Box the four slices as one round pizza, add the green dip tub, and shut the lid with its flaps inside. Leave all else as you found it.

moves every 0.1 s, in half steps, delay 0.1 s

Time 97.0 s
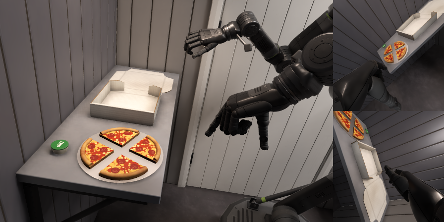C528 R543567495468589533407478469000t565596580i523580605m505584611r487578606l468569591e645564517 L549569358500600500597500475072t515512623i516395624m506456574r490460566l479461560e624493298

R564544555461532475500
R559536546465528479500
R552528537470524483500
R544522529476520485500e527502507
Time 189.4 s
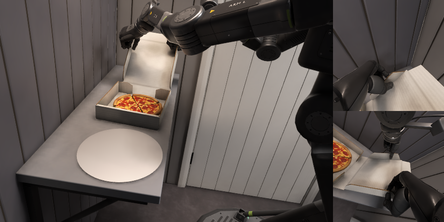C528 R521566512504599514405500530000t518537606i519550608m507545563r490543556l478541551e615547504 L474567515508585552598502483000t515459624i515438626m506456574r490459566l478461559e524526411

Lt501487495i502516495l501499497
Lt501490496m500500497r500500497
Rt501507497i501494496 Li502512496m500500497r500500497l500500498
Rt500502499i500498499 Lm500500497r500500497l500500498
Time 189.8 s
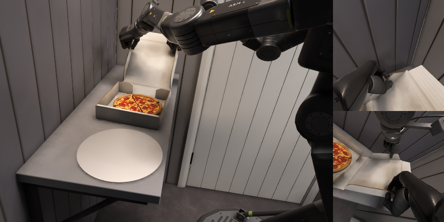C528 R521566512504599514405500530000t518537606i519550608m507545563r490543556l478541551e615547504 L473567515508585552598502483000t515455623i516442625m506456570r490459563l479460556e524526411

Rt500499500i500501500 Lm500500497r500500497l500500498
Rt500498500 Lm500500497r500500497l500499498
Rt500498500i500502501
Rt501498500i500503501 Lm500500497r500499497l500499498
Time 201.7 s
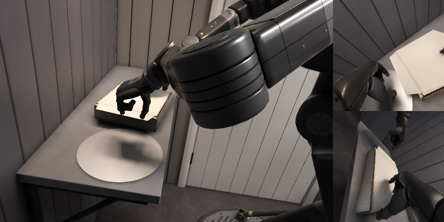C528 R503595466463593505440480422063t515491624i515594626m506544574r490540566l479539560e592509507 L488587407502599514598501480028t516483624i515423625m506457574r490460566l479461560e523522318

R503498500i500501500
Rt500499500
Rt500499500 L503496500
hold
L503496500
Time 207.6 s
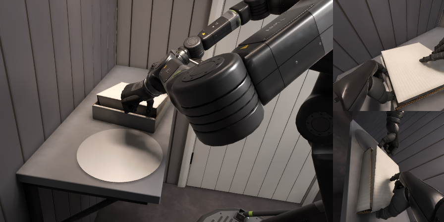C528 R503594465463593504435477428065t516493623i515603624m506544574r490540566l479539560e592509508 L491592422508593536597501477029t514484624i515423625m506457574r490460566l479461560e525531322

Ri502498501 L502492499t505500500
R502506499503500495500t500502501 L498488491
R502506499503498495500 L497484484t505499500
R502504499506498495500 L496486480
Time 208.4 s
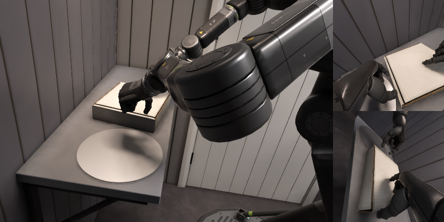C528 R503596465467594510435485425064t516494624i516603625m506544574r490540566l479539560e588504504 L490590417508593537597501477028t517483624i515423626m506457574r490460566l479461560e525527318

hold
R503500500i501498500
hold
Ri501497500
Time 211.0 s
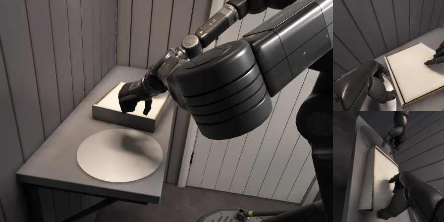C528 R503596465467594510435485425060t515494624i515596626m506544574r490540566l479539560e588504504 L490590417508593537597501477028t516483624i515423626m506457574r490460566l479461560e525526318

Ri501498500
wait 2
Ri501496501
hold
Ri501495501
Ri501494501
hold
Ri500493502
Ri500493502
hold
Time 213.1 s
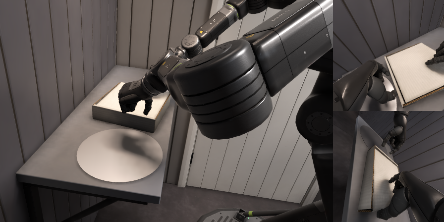C528 R504595466468594510435485425058t516495623i516592627m506544574r490540566l479539560e588503505 L490588416507593535597501477034t515487624i515419626m506457574r490460566l479461560e525524317

R522446513t499497501i499505500 L504450462490500504500
R530444511t499496500i499510498 L505452461489502502500
R539440508i499510498 L504452462487502503500
R548438509 L504458468490502504500
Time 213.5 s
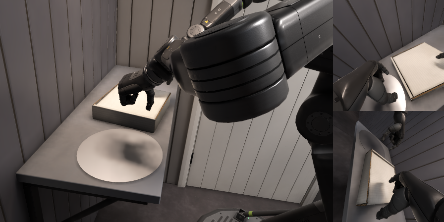C528 R509584468467594510435486425065t515491624i515600625m506544574r490540566l479539560e592491510 L491579407506596528597501477039t515490624i515416626m506457574r490460566l479461560e525514312

R552436505t500499500i500503499 L503474482
R545444503 L503490495
R527468500
hold
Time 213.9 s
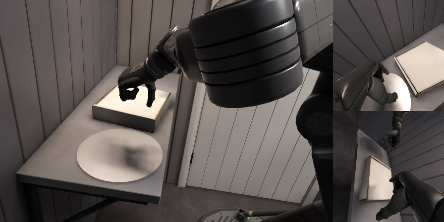C528 R517573469467594510435486425066t515490624i515599626m506544574r490540566l479539560e597480514 L491576405505597526597501476039t515490624i515416626m506457574r490460566l479461560e526511310

hold
hold
hold
R503496500
hold
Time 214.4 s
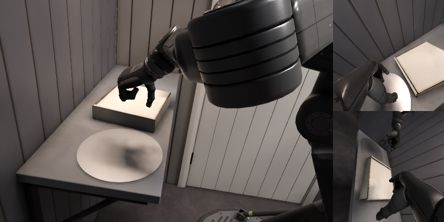C528 R517574469468594510435486425066t515490624i515599626m506544574r490540566l479539560e597480514 L491576405505597526597501476039t515490624i515416626m506457574r490460566l479461560e526511310

hold
hold
hold
hold
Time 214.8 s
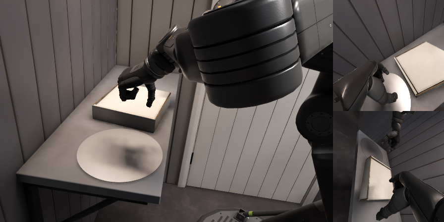C528 R517574469468594510435486425066t515490624i515599626m506544574r490540566l479539560e597480514 L491576405505597526597501476039t515490624i515416626m506457574r490460566l479461560e526511310

hold
hold
hold
hold
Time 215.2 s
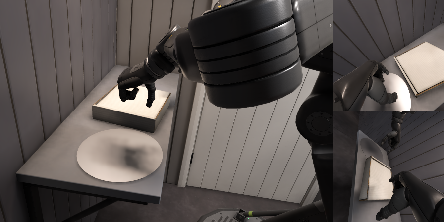C528 R517574469468594510435486425066t515490624i515599626m506544574r490540566l479539560e597480514 L491576405505597526597501476039t515490624i515416626m506457574r490460566l479461560e526511310

done
